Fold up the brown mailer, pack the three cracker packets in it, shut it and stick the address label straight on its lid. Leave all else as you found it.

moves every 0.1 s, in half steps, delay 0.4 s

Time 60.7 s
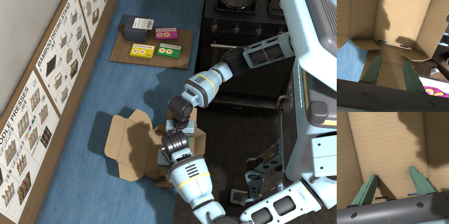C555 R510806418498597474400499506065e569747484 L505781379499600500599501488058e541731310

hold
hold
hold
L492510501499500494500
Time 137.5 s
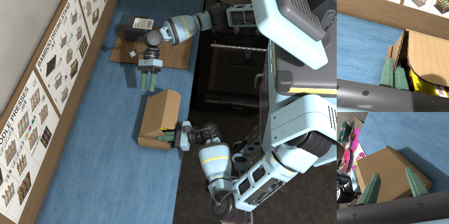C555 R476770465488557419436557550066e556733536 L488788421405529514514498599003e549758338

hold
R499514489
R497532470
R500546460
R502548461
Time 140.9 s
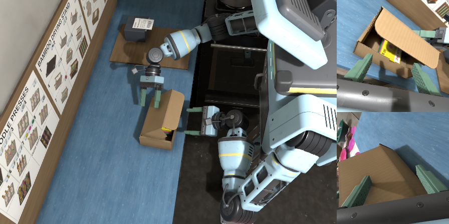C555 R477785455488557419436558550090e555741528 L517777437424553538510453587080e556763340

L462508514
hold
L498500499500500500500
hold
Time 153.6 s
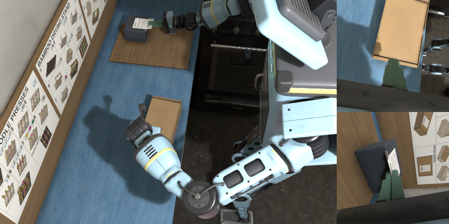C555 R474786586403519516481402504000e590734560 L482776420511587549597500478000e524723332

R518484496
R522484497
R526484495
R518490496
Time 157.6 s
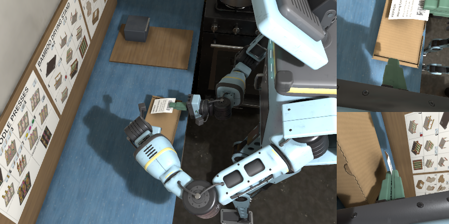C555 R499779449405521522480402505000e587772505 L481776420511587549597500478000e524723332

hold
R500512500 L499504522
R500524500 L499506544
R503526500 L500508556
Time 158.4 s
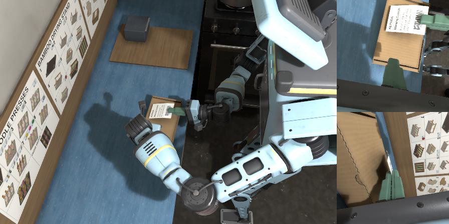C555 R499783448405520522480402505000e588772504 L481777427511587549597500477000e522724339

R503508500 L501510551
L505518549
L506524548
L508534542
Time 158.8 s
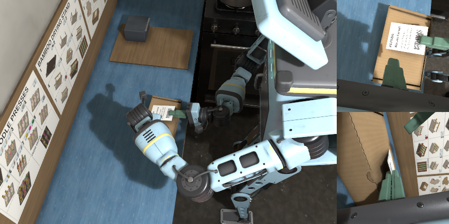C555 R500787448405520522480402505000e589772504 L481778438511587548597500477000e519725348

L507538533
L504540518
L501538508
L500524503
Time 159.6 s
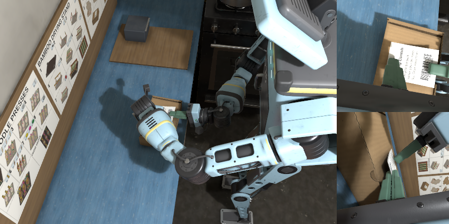C555 R500787448405520522480402505000e589772504 L483790452511587549597500477000e520731362

hold
hold
R510496497
R522492494
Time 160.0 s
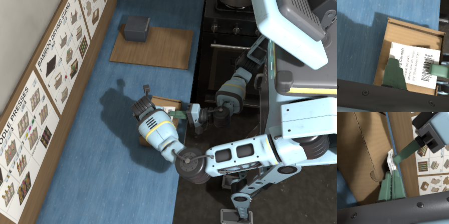C555 R500788448405520522480402505010e589772504 L483790452511586549597500478000e520731362

R535492494
R546494495
R547506498
R534520501e518502506
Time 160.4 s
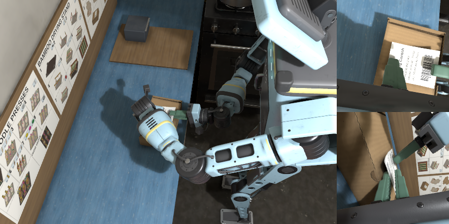C555 R502787447405520522480402505010e590773504 L483790452511586549597500478000e520731362

R516530505e507500508
R496530509
R484524508
R477510507
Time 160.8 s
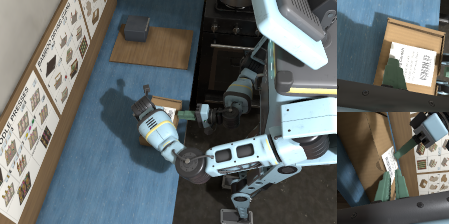C555 R511788446405521522480402505010e596774505 L483790452511586549597501478000e520731362

R481502505
hold
hold
L504510498
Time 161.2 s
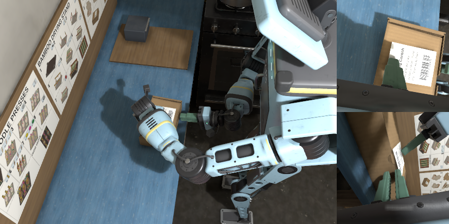C555 R510793447405520522480402505010e595774506 L483790452511586549597501478000e520731361

L514510495
L528510493
L540510490e503502472
L551510489
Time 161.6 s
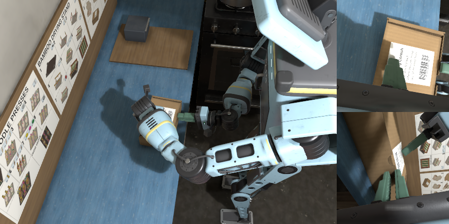C555 R509793448405520522480402505010e595774506 L483790452511586549597501478000e520731361

L554510488
L554510488
L553510490
L550510490
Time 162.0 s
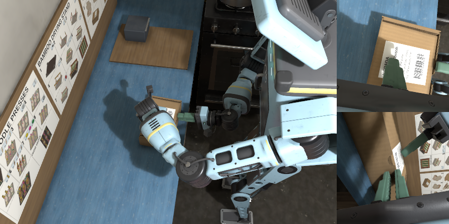C555 R509793448405520522480402505010e595774506 L488790451510587549598502478000e520731356

L544510491
L533510493
L522508494
L512508497
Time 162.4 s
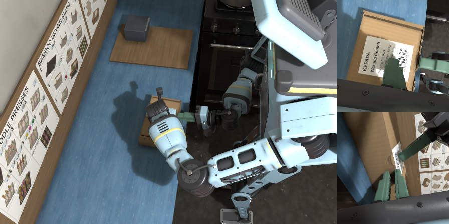C555 R509793448405520522480402505010e595774506 L499791448509587549598502478000e522732350

hold
hold
R532488507500500500535 L501472486498500499540
R564474519e523496535 L497440468498500499540
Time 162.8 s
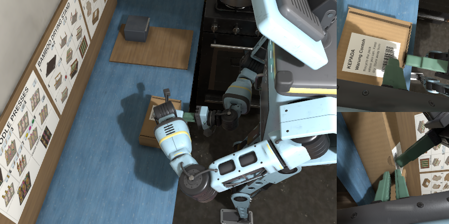C555 R509793448404520522480402505010e594774506 L503791447510587549598501478000e523733348

R564470541500500497500e508484562 L488428446500500500540
R543474566498502493500e500476578 L486448426498500499532
R526476581499502492500e508472584 L483462417
R517476586498500493500e517466583 L482466415501502498500
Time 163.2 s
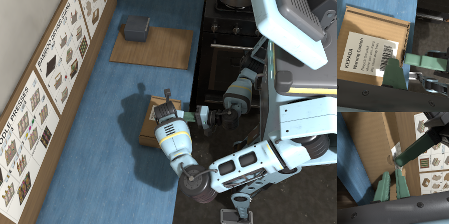C555 R513791449405520522480402505027e597773510 L503787445510587549598501478006e522730344

R514476587499500494500e521460584 L484466415
R516478585499500494500e524456581 L484468415
R516480588498500493500e525450579 L484468415
R514480581498502493500e524448574 L484470419
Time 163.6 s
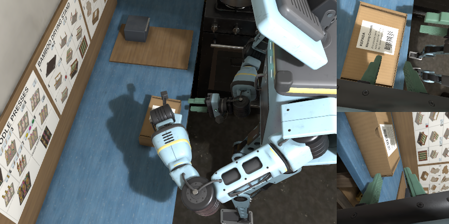C555 R522785463406525522476403506045e599767527 L500776429511587548598500478045e525724330

R508486549 L490480450
R502496517
L500504500
hold
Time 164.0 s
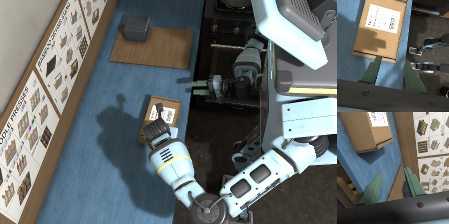C555 R525780482407530521471404507045e605757545 L496769411511587549597500477045e531718317

hold
hold
R500500500
hold
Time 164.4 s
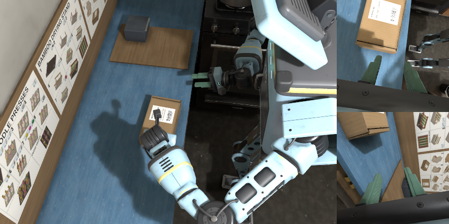C555 R526779486407530522471405508045e605755546 L495767407511587549597500477045e532717315

hold
hold
hold
hold
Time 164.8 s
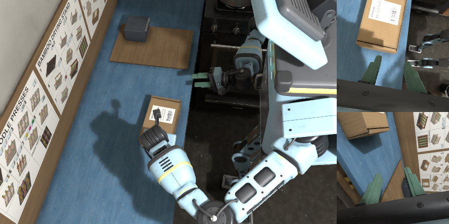C555 R526779486407530522471405508045e605755546 L495767407511587549597500477045e532717316

hold
hold
hold
hold
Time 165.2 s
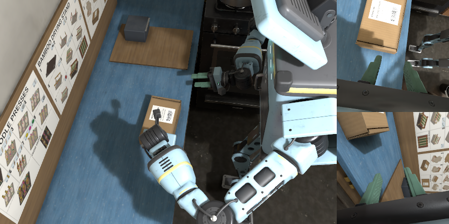C555 R526779486407530522471405508045e605755546 L495767407511587549597500477045e532717316

done
